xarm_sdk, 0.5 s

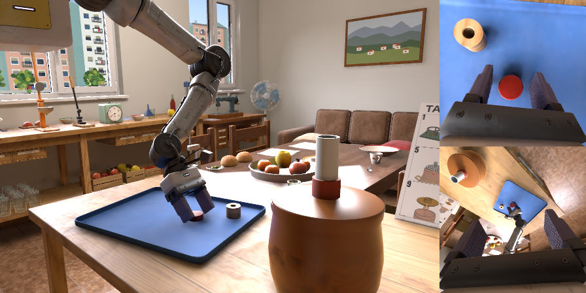R 445 59 534, -2 12 -99, -61 -79 -9, 94. L 266 330 26, 62 4 -79, 7 -100 0, 60. Camera 843 -169 324, -69 70 -18, 71 70 -3
right.set_servo_cartesian([444.6, 59.4, 534.4, -174.9, 5.1, -37.4])
right.set_gripper_position(850)
left.set_servo_cartesian([265.8, 330.4, 26.1, -179.7, -38.3, 3.6])
left.set_gripper_position(544)

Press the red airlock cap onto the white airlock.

right.set_servo_cartesian([444.9, 59.4, 534.4, -174.9, 5.1, -37.4])
left.set_servo_cartesian([265.6, 331.4, 26.0, -179.6, -38.1, 3.5])
left.set_gripper_position(253)
